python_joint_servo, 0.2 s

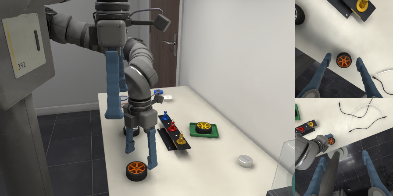R joints 108 53 -87 124 -113 121 -153, 400 -209 298, 0 0 -100, 7 -100 0, 124. L joints 73 6 -88 94 -143 111 -83, 436 -83 58, 0 0 -100, 72 -70 0, 88. Camera 486 -660 491, -5 92 -39, 100 5 0
right.servo_j([1.878, 0.923, -1.519, 2.164, -1.972, 2.113, -2.667])
right.gripper.move(0.124)
left.servo_j([1.271, 0.102, -1.535, 1.639, -2.502, 1.945, -1.449])
left.gripper.move(0.088)

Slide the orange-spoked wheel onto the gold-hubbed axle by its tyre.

right.servo_j([1.911, 1.038, -1.557, 2.170, -1.988, 2.135, -2.791])
left.servo_j([1.255, 0.065, -1.556, 1.621, -2.510, 1.925, -1.408])
